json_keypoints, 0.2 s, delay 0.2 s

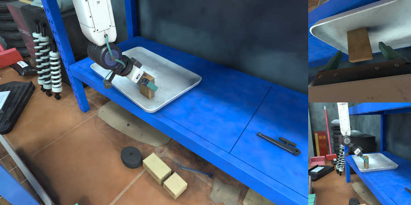R 823 -270 79, 65 -9 -76, 14 99 0, 110. Camera 373 -701 514, 57 49 -66, 64 -76 0
{"arm": {"points": [745.6, -258.7, 170.3, 813.8, -334.4, 79.5, 832.2, -205.7, 79.1]}}

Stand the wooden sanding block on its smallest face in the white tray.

{"arm": {"points": [706.4, -252.9, 227.3, 774.5, -328.5, 136.5, 792.9, -200.0, 136.1]}}
